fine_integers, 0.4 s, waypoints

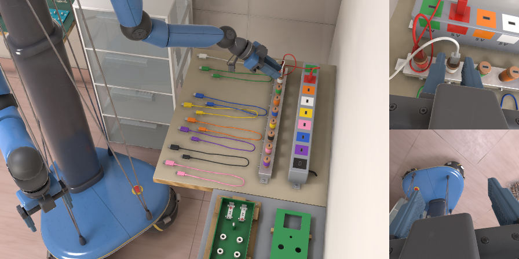R 441 -262 221, 0 0 -100, 0 -100 0, 94. L 340 640 78, 63 52 -58, 64 -77 0, 26. Base. Camera 1222 -356 1387, -51 37 -78, 62 79 -3
44086,-26153,22142,31413,-6,66,9400,34047,64041,7837,-23902,-8584,-12401,2631,0,0,0

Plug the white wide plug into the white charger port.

44102,-26140,22133,31411,-5,64,9400,28638,61307,12218,-26788,-9596,-7868,2631,5,1,-2
